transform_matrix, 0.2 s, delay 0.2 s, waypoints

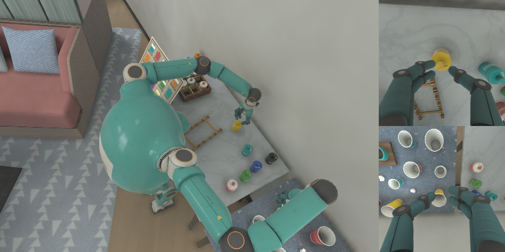R 334 -542 1108, -1 0 -100, 0 100 0, 25, tips 0 -21 145, 12 20 147, -12 20 147. L 549 -38 886, 1 1 -100, -1 -100 -1, 25, tips 0 22 145, 12 -21 146, -12 -20 146. Base. Camera -148 -491 1970, 31 43 -85, 88 -47 9
right matrix: -1.000 0.000 -0.013 0.334 0.000 1.000 0.000 -0.542 0.013 0.000 -1.000 1.108; gripper: 0.025; thumb: 0.000 -0.021 0.145; index: 0.012 0.020 0.147; middle: -0.012 0.020 0.147
left matrix: 1.000 -0.010 0.008 0.549 -0.010 -1.000 0.006 -0.038 0.008 -0.007 -1.000 0.886; gripper: 0.025; thumb: 0.000 0.022 0.145; index: 0.012 -0.021 0.146; middle: -0.012 -0.020 0.146
base: 0.000 0.000 0.000

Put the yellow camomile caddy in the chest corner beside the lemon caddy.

right matrix: -1.000 0.000 0.002 0.334 0.000 1.000 -0.003 -0.542 -0.002 -0.003 -1.000 1.108; thumb: 0.000 -0.022 0.145; index: 0.012 0.021 0.147; middle: -0.012 0.021 0.147
left matrix: 1.000 -0.024 0.009 0.548 -0.024 -1.000 0.014 -0.040 0.009 -0.014 -1.000 0.858; gripper: 0.016; thumb: 0.000 0.017 0.146; index: 0.012 -0.016 0.146; middle: -0.012 -0.016 0.146
base: -0.001 0.000 0.000
